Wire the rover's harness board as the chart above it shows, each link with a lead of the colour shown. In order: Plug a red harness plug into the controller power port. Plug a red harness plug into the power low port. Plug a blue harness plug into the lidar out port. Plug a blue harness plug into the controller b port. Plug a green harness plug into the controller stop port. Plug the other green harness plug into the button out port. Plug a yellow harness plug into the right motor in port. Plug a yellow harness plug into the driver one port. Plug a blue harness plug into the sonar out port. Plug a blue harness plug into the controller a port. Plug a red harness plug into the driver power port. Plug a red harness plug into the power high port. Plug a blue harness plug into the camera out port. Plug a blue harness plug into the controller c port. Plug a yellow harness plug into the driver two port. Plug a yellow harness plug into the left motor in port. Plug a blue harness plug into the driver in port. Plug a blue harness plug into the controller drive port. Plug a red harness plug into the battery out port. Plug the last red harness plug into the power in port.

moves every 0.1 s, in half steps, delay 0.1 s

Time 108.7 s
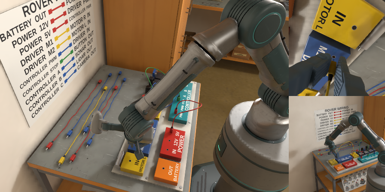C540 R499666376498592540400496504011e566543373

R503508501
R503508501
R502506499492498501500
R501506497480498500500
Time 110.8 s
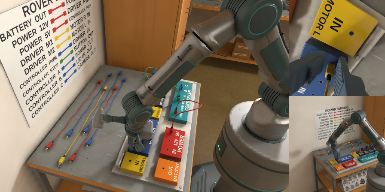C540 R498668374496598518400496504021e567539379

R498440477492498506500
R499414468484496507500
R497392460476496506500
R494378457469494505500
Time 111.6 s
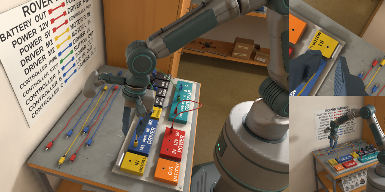C540 R492630362487598484401487502027e584526387

R405494553452506501500
R404528565451506504500
R411544566450504507500
R421560564451504509500
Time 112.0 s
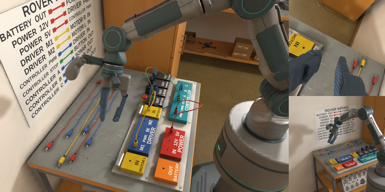C540 R470631374484584449401487510027e567538401

R428576559454506510500
R440592547457506511500
R455602536459508512500
R469608525463508510500
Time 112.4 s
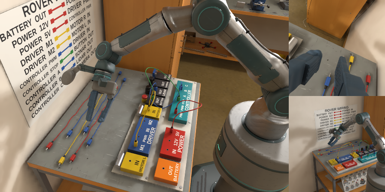C540 R457650384477563426403485518027e550558415

R482604514468508508500
R494586507479506503500
R499560503491504500500
R503530501497502499500
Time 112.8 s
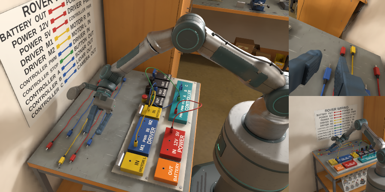C540 R454668386473550418404486523027e542575420

hold
hold
R502498499
R501500497500500500494
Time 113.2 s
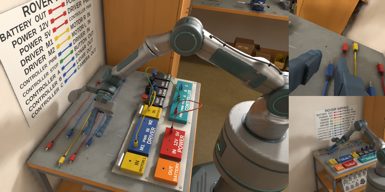C540 R454669386473550418404486524027e542576421

R498508495
R495516489
R492520488
R493518490
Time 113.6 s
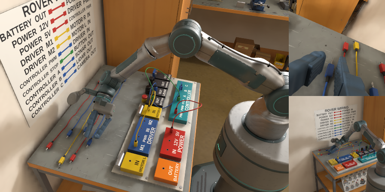C540 R453672384473550418404486524021e541578420

R498514495
R501514497
R502510499
R504506498
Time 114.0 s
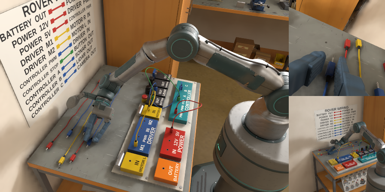C540 R452676383473550418404486524021e539581420

hold
hold
hold
R503498501500500500480
hold
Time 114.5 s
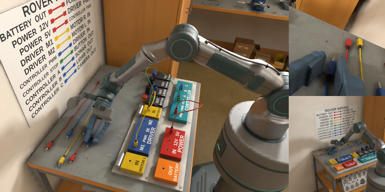C540 R452676383473550418404486524020e539581420

hold
hold
R502498499
hold
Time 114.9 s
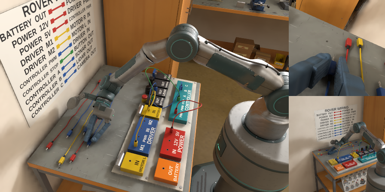C540 R452677383473549418404486524011e539581420

R503490501
R503478501
R502464505
R504458509
R504466509
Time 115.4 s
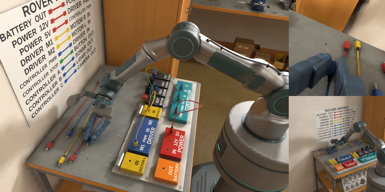C540 R453673384472550418404486524011e540579420

R502480505
R503494501
hold
hold
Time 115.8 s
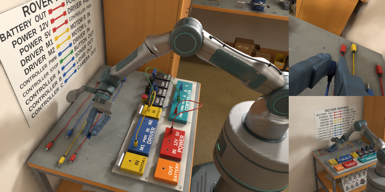C540 R453669385473550418404486524011e542576420

R507474515502500504500
R514448536505502511500
R526432563514500522500
R539432583523496531500
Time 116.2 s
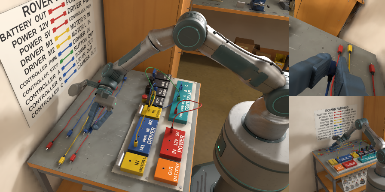C540 R456660392468551420406477524011e547567423

R548440599529492535500
R553450605534488537500
R554460607538486540500
R556466606542484540500
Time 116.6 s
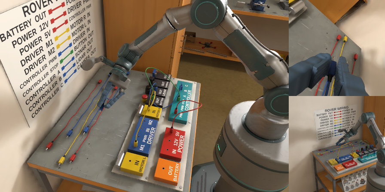C540 R467649414457558431415447508011e561551429

R559472603544482540500
R558474601548480538500
R559478598550478534500
R563482597552476534500
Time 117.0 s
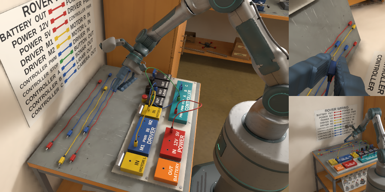C540 R478645433449565443432429480011e571543432

R568486594553474531500
R570490594553472527500
R574494592555472521500
R576498591556472519500
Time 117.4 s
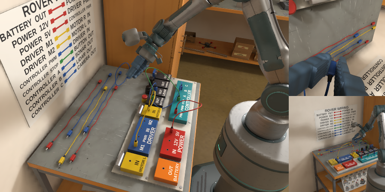C540 R492642453443572460456432441011e584534435

R582500591555470515500
R584504590553470511500
R586506591552472508500
R589510592552472503500
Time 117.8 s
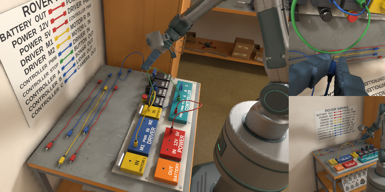C540 R512643475442579479482462409011e597529437

R591522591548474500500
R587536588542474497500
R577560575532476492500
R562576560524480489500
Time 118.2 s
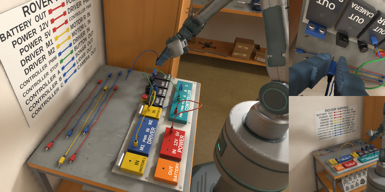C540 R528649492444583492498489401011e602528440

R537576534511486491500
R517560514500494491500
R505534502
hold
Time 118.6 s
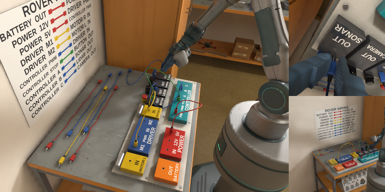C540 R535663498450586492507495400011e600535450

hold
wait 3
R501498497
R501502497
R501508497503500501500
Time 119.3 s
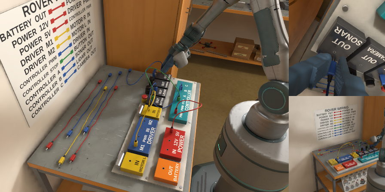C540 R535664498451587492506495400011e599536451

R499510498
R499508498502502499500
R501508497
R501508497500500500500
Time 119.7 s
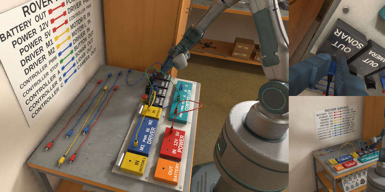C540 R535666498451587494506496400011e599537452

R501508497
R502506499
R501508497
R503508497500500491500
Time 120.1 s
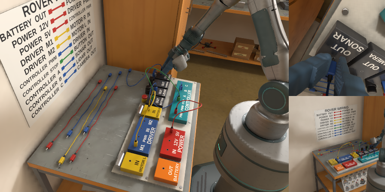C540 R535668498450587493506496400011e598538453

R504508498500500480500
R505504498502498475500
R507504497502498475500
R507506497502500475500
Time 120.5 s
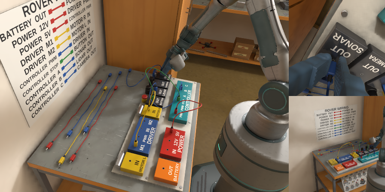C540 R535669498460591493506496400011e596538452

R507506497501500473500
R507506497502498471500
R507508497501498473500
R505512498501500482500
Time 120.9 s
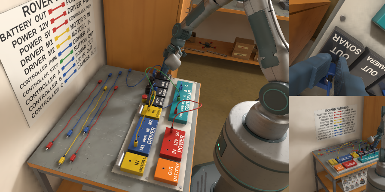C540 R536669499480598495506496400011e590539449

R503514497
R503518497
R501518497
hold
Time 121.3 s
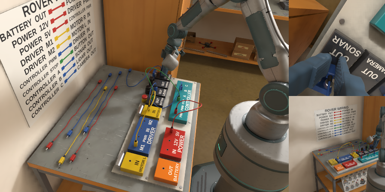C540 R537670499484599495506496400011e589540450

hold
R501506497
R501502497499500498510
R503500497499500498509
hold
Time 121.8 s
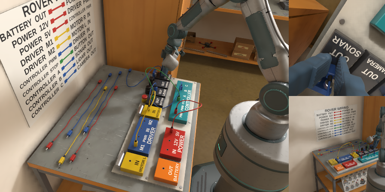C540 R537670499484599495506496400011e589540450

R501498497
hold
R506488495
R515476493502500499506
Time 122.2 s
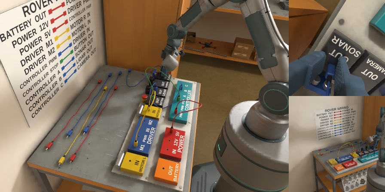C540 R537670498485599495506496400020e589540450

R520458496502506499500
R522440499504516498500
R523420503508530494500
R523404503513544490500
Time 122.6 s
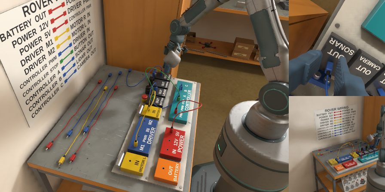C540 R540663498485599497500497400026e594535445

R508398503517552488500
R488406503518554487500
R455438502523554488500
R428470501526554489500
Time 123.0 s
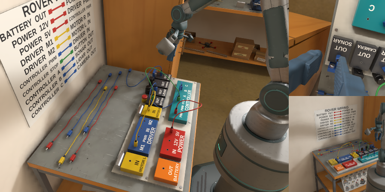C540 R542642499494599512465510407026e599526433

R416498498528552490500
R419514499532552492500
R423522499537552499500
R426526500541552504500
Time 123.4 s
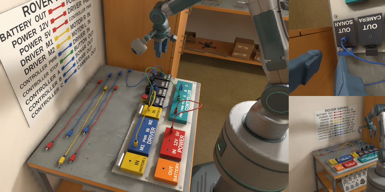C540 R525640500511594531434530431026e585532431

R428530499544548511500
R428534501549546516500
R430538500551542521500
R430542500551538526500
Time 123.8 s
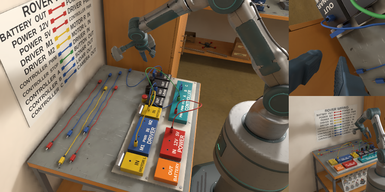C540 R509647501521582553413541472026e567544429

R428546501551534532500
R428550501551530536500
R430554500548522538500
R435556501541516539500
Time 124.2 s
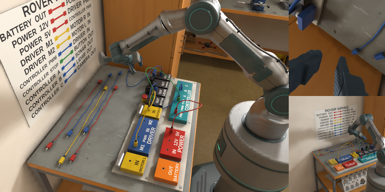C540 R491658501523560576403521513026e548567425

R450550500528510529500
R469542499515504515500
R488522499507500506500
R499508498
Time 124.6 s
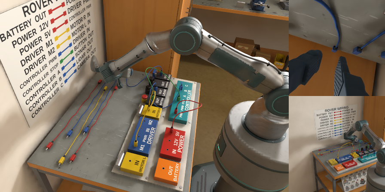C540 R481667501519550585402501522026e542578424

R503498501
hold
hold
hold
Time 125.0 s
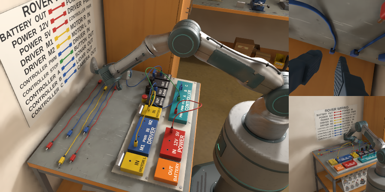C540 R481669501519549585402500521026e541579424

R505484511501500502500
R509472529499502503500
R516478550499504503500
R519496562500506500500
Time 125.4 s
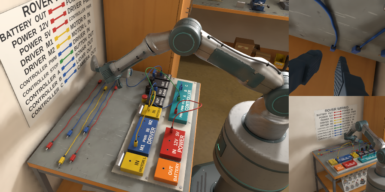C540 R482665505519549585402499522026e543577427

R516512550
R510518528499502498500
R506512508
hold
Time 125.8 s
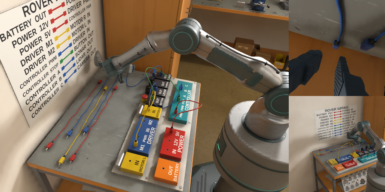C540 R485669514522550584403501525026e543582432

hold
hold
hold
R506506513501500502494
R510516526
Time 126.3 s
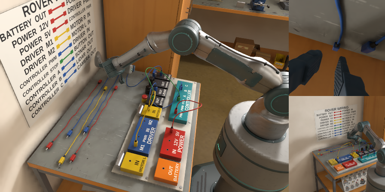C540 R485669515521550584403500524026e543581432

R509522531
R507520525
R507516516
R506512508
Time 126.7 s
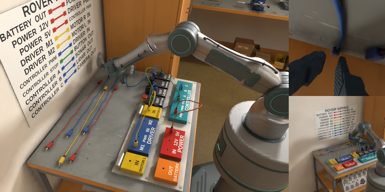C540 R486673520521550584403500525020e543585435

R503510501
R504506498
hold
hold
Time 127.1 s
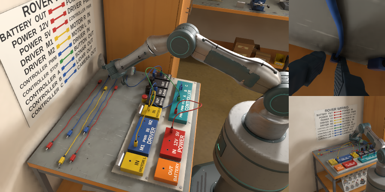C540 R487676522521549584403500524020e543587436

R502498499502502499480
hold
R502500499500500500500
hold
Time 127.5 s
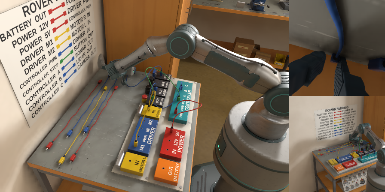C540 R487676522522549584403500525016e543588436

hold
hold
R502496499
R501486497
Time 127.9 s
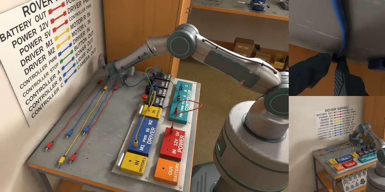C540 R487676522522549584403500525012e543587436

R500472496
R500458491
R501458487
R500472491
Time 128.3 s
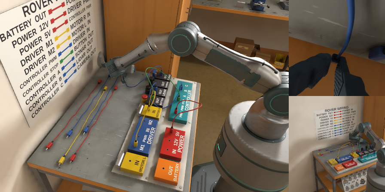C540 R487671521522549584403500525012e544584435

R500488496
hold
hold
R498472490499498503500
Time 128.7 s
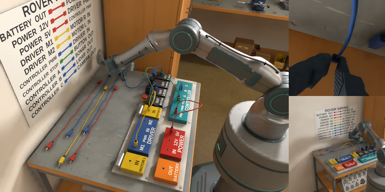C540 R487668520522549584403500525012e544582434

R495444478495498504500
R493414464487498506500
R493402455478498505500
R499392448469496505500
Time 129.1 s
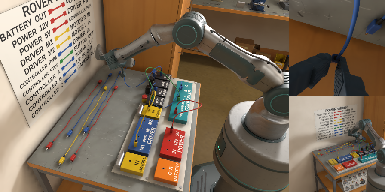C540 R485656515519555582403498523012e549568430

R510392443463494506500
R529400437459494507500
R548414431456492504500
R569436430452490501500
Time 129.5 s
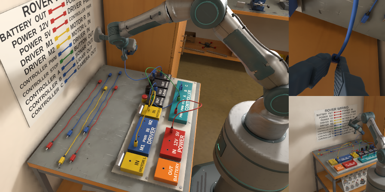C540 R488637504513572568402499520012e559551427

R587458430450490500500
R600478434448492501500
R606490433447492504500
R606502433449494508500
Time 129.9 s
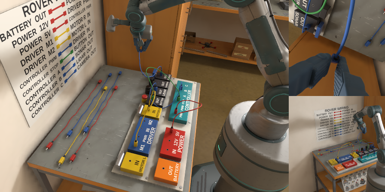C540 R505627490507591541401503511011e579533424

R606508433449496509500
R604518434450500511500
R604526434452502515500
R600536436454506514500
